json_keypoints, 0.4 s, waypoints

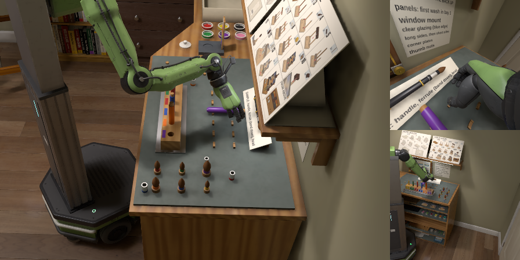R 450 -510 901, 34 -3 -94, -20 -98 -4, 35, tips 15 22 124, 24 72 125, 6 72 125, -10 41 66. Base. Camera -360 -1404 1972, 41 59 -70, 84 -54 4
{"arm": {"points": [409.4, -506.4, 1014.1, 455.5, -482.8, 902.3, 444.5, -536.9, 900.0], "thumb": [14.9, 21.7, 124.0], "index": [23.6, 71.7, 125.0], "middle": [6.3, 72.1, 125.4], "ring": [-9.9, 40.6, 65.8]}, "base": [0.0, 0.0, 0.000]}

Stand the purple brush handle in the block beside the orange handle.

{"arm": {"points": [455.2, -473.9, 1012.3, 473.5, -431.4, 898.2, 448.6, -479.7, 889.5], "thumb": [15.0, 21.6, 124.0], "middle": [6.3, 71.9, 124.8], "ring": [-10.0, 41.0, 65.4]}}
